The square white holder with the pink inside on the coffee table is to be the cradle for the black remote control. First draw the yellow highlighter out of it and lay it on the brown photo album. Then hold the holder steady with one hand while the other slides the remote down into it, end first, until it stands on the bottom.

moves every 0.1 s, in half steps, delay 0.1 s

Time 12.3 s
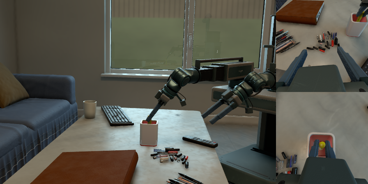C510 R513593589444582510517500599015e565542601 L570580546422562489486500599080e638542569

R502442501e506456499 L500442500e504456501
R502436501e508454499 L500436500e506454502
R500438500e506454499 L502440501e504454501
R500442500e503456500 L502444501e502456501
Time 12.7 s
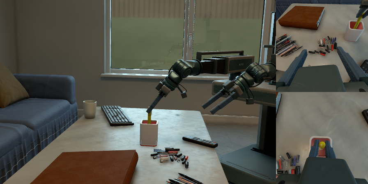C510 R513582589442581510517500599015e566533601 L570569546421560488486500599080e639533569

R502444501e500456500 L502446501e500456500
R502444501e500456500 L502448501e500456500
R502446501e500456500 L502448501e500456500
R502450501e497456500 L502450501e498456499
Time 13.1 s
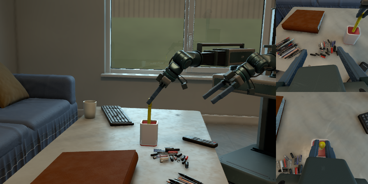C510 R513572589442581510517500599015e566523601 L570559546421560488486500599080e639523569

R502458501e493456500 L502460501e496456499
R500474500e496474499 L500476500e496474499
hold
hold
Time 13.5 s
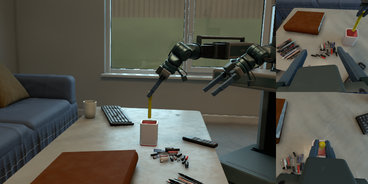C510 R513566589444582509517500599015e565514601 L570553546422562489486500599080e638514569

hold
hold
R495494491495504504500 L504498505500502500500
R484492478485510506500 L506498512500506500500
R471490455470520510500 L510498520500512500500
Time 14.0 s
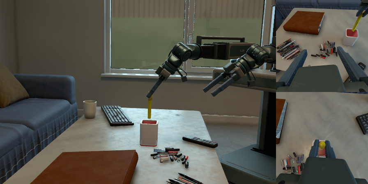C510 R512566589443582509518501598015e565514600 L570553546422562489486500599080e638514569

R460486437459526511500 L513500525501518498500
R455482427451528511500 L515502529501520498500
R455482427448528508500 L514502531500522497500
R455480427448526505500 L514500531498522499500
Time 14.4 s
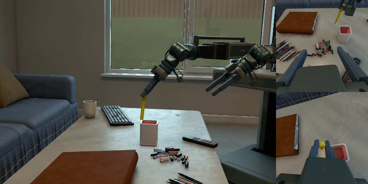C510 R504564576438579498533529590015e560514596 L572554551422563498497500600080e640514568

R455480427448526502500 L515500529500520500500
R457480429446524498500 L515500529501520498500
R458480430444522494500 L515502529500522497500
R460480431445522490500 L515502529500522497500
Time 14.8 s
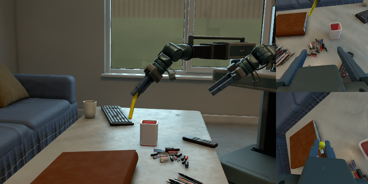C510 R495561561435573481548560565015e553514590 L575554557423564510513500599080e642514568

R460480431447520487500 L517502531500522497500
R461480432447520484500 L517500531498520499500
R461480432447518480500 L515500529498520499500
R463480433450516477500 L515500529501522498500
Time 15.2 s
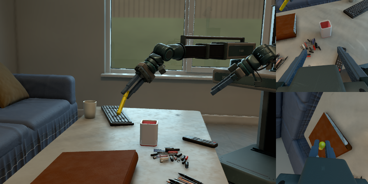C510 R486557546437568462562573529015e543514586 L578555563427565521528500596080e643514567

R463480433451516475500 L516502528501522498500
R464480435452514471500 L518502529500520497500
R464478435452512468500 L517502531498520499500
R466478436454512465500 L515500529498522499500
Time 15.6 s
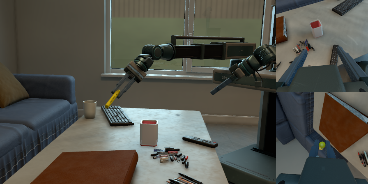C510 R478554531444563446577564495015e531515582 L582556569432566532542500591080e643515566

R465478438458512463500 L516500528498522499500
R465478438461510459500 L516500528500520497500
R466478439462508458500 L516500528500520497500
R473480444466508459500 L515500527498520499500
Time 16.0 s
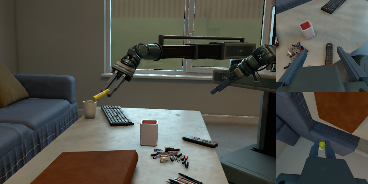C510 R470551518456557431589535472015e517514576 L585557575438567541556500583080e642514566

R477482454472506464500 L513500523498516499500
R484484468482502474500 L511498516498512499500
R492488481489500484500 L507498510
R497492490 L504496505500504500500
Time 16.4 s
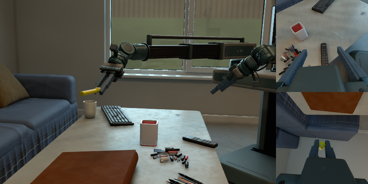C510 R464548507468552421593502464015e504514571 L587557580445568548566500575080e641514567

R501494498498502499500
R502494501
R502494501500500500500 L502498501
hold
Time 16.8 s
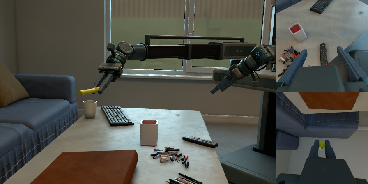C510 R464547506468552421593500463015e504514571 L588557580445568549567500575080e641514566

hold
hold
L502496501
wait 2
R502496501
R502500501 L502502501
R502510501e498514499 L502512501e499514502
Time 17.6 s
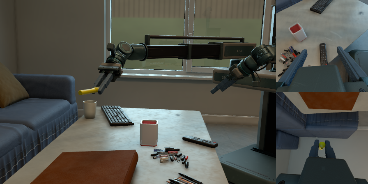C510 R464547506468552421593500463015e503514571 L588557580445568549567500575080e641514567

R500522500e498524499 L502522501e500524500
R500532500e498536499 L502532501e500536500
R502540501e498542499 L502542501e499542502
R502548501e500546497 L500550500e496546502
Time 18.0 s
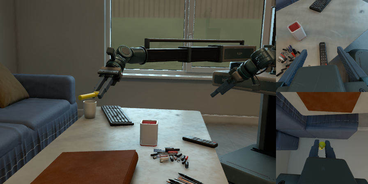C510 R464552506468552421593500463015e503519571 L588562581445568549567500575080e641519567

R502552501e498546496 L500554500e495546504
R502550501e498544496 L502552501e496544502
R502550501e498544496 L502552501e498544503
R502546501e498544499 L502550501e499544502
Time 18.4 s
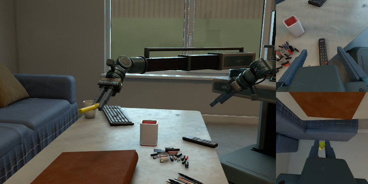C510 R464563506469553421593500463015e503529571 L588573581446569548567500575080e641529567

R500544500e498544499 L500548500e500544500
R500548500e498544499 L502550501e499544502
R502548501e498544499 L502550501e499544502
R502546501e500544500 L502548501e499544502
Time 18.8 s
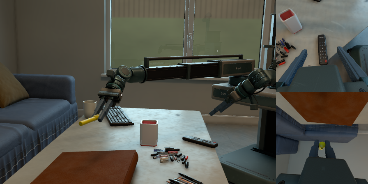C510 R464573506469554422593500463015e503539570 L588583581446569548567500575080e640539567

R502544501e500544500 L500548500e498544499
R500548500e498544499 L500550500e497544500
R502546501e498544499 L502548501e500544500
R502546501e498544499 L502548501e500544500
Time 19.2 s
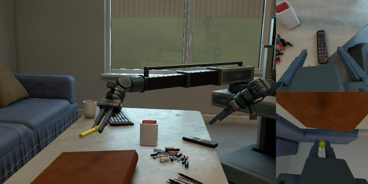C510 R464583506469554422593500463015e503549570 L588593581446569548567500575080e640549567

R502544501e500544500 L502548501e500544500
R500546500e498544499 L500548500e498544499
R500546500e498544499 L500548500e498544499
R500546500e498544499 L500548500e500544500
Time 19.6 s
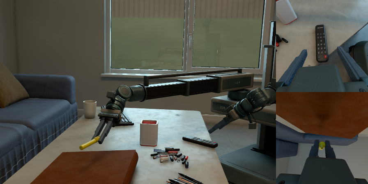C510 R464593506469553421593500463015e503559571 L588603581446569548567500575080e641559567

R502540501e499544502 L502544501e501544498
R502532501e502544504 L502534501e504544498
R502520501e500530503 L502522501e502530497
R500508500e500514500 L500508500e500514500
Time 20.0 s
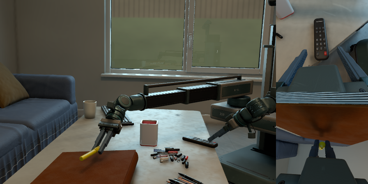C510 R464603506468552421593500463015e503570571 L588613581445568549567500575080e641570567

hold
hold
R502494501
R502498501501500498500
R502504501504500498500 L502498501
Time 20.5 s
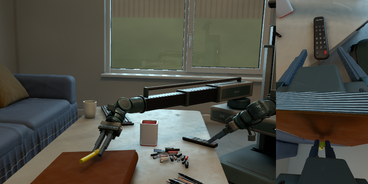C510 R464604506468552421593500463015e503571571 L588613581445568549567500575080e641571567

R500508500507500498500
R500508500507500498500
R500508500507500498500
R502508501507500498500
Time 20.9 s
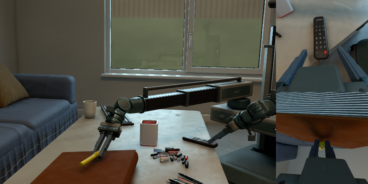C510 R464606506469556423593500463015e503571570 L588614581445568549567500575080e641571567

R502508501507500498500
R502508501507500498500
R500496500500500500500
hold
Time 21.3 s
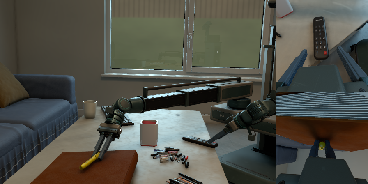C510 R464607506470559425593500463015e502571568 L588613581445568549567500575080e641571567

hold
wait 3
R502496501500500500521
hold
hold
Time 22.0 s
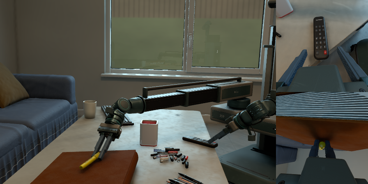C510 R464607506470558424593500463015e502571569 L588614581445568549567500575080e641571567

hold
hold
R500498500
hold
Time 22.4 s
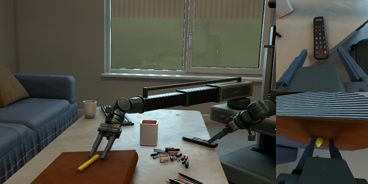C510 R464607506470558424593499463036e502571569 L588613581445568549567500575080e641571567

hold
R502488501495500504500 L494500505498500499500
R500476500491500505500 L487506510497500498500
R500458500481500508500 L482516514492500491500
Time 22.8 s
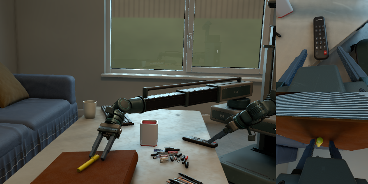C510 R464607506470557423593500463036e503571569 L587614581445568549567500575080e640571567

R498446499477500510500 L481524515488500486500
R498454499480500510500 L486522512489500489500
R500468497486500505500 L492514507492500491500
R501482498493500502500
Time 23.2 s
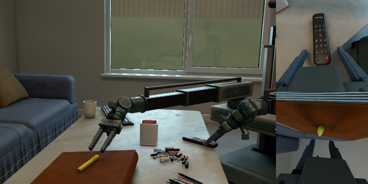C510 R464599506466544417593500463036e504571573 L583618584451575544567500575080e634571571

R500490500
hold
L502498501500500500460
L502498501500500500460
L502498501500500500460
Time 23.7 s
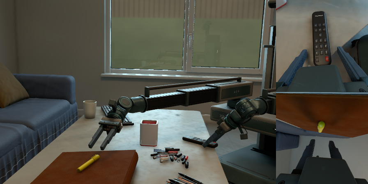C510 R464597505466541415593500463036e505571574 L583619584453577543567500575080e633571572

hold
L500496500499500502460
L500496500499500502460
L500496500500500500460
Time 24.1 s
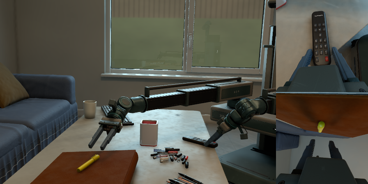C510 R464597505466541415593500463036e505571574 L583619584452577542567500575046e634571572

L500498500500500500490
L500498500500500500490
L502498501500500500490
hold
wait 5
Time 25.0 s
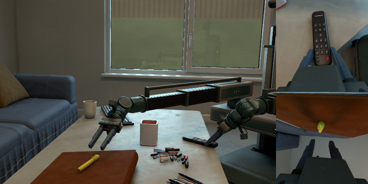C510 R464597506466541415593500463036e505571574 L583619584452577542567500575045e633571572

hold
hold
R502494501
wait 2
L501496498
R500486500e498490499 L501488498e500490500
R500470500e498476499 L500472500e500476500
R502454501e500462500 L500456503e502462501
R502442501e500456503 L502444501e504456498
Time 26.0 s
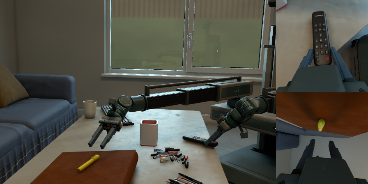C510 R464594505466541415593500463036e505568574 L583617584453577542567500575045e633568572

R502436501e500454503 L502436501e506454495
R500438500e500454503 L500438500e505454496
R500444500e500456500 L500442500e501456498
R502446501e498456499 L500446500e500456500
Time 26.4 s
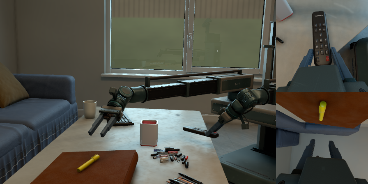C510 R464583505466539415593500463036e505558574 L583606584451576543567500575045e634558572

R502454501e498456499 L502454501e498456503
R502468501e498466496 L502468501e496466505
hold
hold
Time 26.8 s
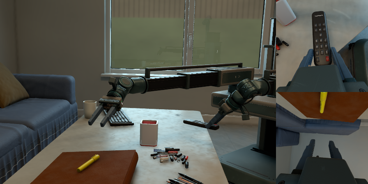C510 R464575506466541415593500463036e505549574 L583598584453577542567500574045e633549572

hold
hold
hold
R504496508502496507494 L497494500506492499500
R509498517506490515500 L494490501512484497500
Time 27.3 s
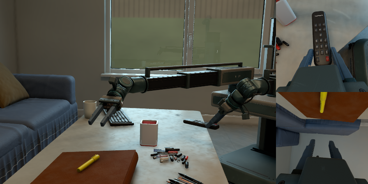C510 R464575506466541415593500463036e505549574 L583598584453577542567500575045e633549572

R518500536514484528500 L487486500520470493500
R524502551518476539500 L482482501530458490500
R526504561521472544500 L478478503537452488500
R526506561522472547500 L477476500538452487500
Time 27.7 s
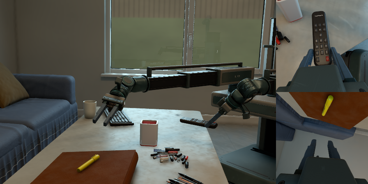C510 R467576512468542415595521475030e507549580 L581596584448574543550486586045e634549572

R529504558522470547500 L477476500538454487500
R526504558520470546500 L479476501540454488500
R525504560520470546500 L479474501540456488500
R526504558520470546500 L479474501541456489500
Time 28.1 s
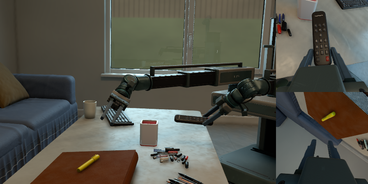C510 R473578525472545415584554500030e511549592 L576592584440567543516457589045e634549572

R526506558520470546500 L477474500543458487500
R528506559520470546500 L477474500544458489500
R528504559520468546500 L478474499544458489500
R526504558519468545500 L480472500544460489500
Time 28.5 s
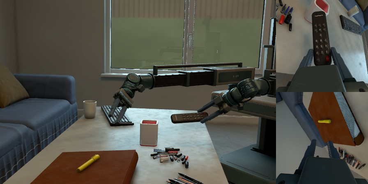C510 R478580537475548416559577525030e515549603 L571587584432560542485432571045e634549572

R526504558517468546500 L478472499546460490500
R527506556517468546500 L478472499549462489500
R528506559517466546500 L477472500549462489500
R526506558516466545500 L478472499549464492500
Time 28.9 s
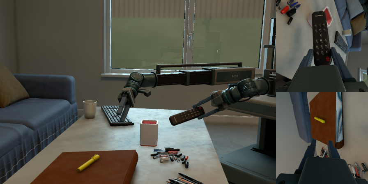C510 R484581550478550417523586546030e519549614 L566582584425552540461416537045e634549573

R526504558516466545500 L480470500549464492500
R526504558516466545500 L478470499552466492500
R528504559516466545500 L477470500552468492500
R528506559514466544500 L478470499553468493500
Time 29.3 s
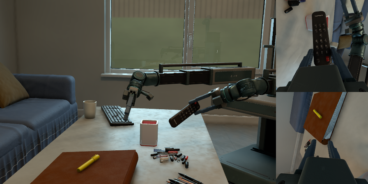C510 R489583562482553417482581556030e523549624 L561577583418544536451413494045e633549574

R527506556513464545500 L480470500553468493500
R526506558513464545500 L478470499554470496500
R526506558513464545500 L478468499554472496500
R526506558514464544500 L478468499555474497500
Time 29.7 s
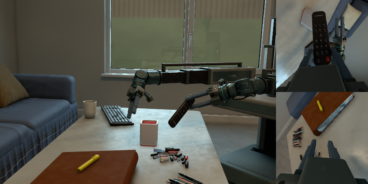C510 R495584574485556418443563553030e527549635 L556571583412535532453427450045e632549576

R526504558514464544500 L478466499556474496500
R526504558511464544500 L478468499557474498500
R528504559511464544500 L478468499557476498500
R527504556511464544500 L481468498556480500500
